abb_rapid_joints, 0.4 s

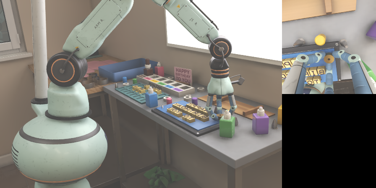R joints 33 33 98 7 42 91, 416 -284 31, 0 0 -100, -63 -78 0, 23, tips 0 -19 146, 17 9 145, -16 10 146. Torso joints 259. Base. Camera -303 -1029 471, 45 84 -31, 86 -50 -9
MoveAbsJ [33.0,32.8,98.0,6.8,42.1,91.2], vmax, fine, tool0;
g_MoveTo 22.5;
Set_thumb [0.0,-19.4,145.5];
Set_index [17.5,8.6,145.4];
Set_middle [-15.8,10.3,145.6];
Set_torso [259.3];
Set_base [0.0,0.0,0.0];

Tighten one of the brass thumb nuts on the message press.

MoveAbsJ [33.1,32.8,98.0,7.0,42.3,141.1], vmax, fine, tool0;
g_MoveTo 7.8;
Set_thumb [0.0,-13.5,142.6];
Set_index [8.3,5.7,141.4];
Set_middle [-8.0,4.1,141.6];
